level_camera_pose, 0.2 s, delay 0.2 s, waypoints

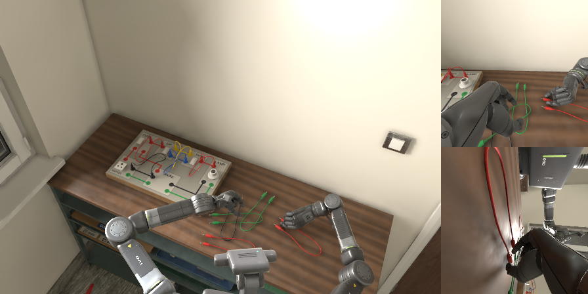R 305 1509 963, -62 64 44, -64 -10 -76, 12, tips 15 28 124, 15 65 125, 6 43 74, -10 40 66, -22 39 60. L 105 1397 943, 63 76 -14, -21 0 -98, 18, tips 15 -24 125, 15 -70 126, 6 -43 75, -9 -40 66, -21 -39 59. Base. Camera 2364, 1 74 68, 100 -2 0
R576877491438564544436490424012t500500500i500500500m500500500r500500500l500500500 L526849486563576486479500402018t500500500i500500500m500500500r500500500l500500500 B500500500

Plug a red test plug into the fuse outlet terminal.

R576879491438564545435490425011t501500501m500499500r500500499
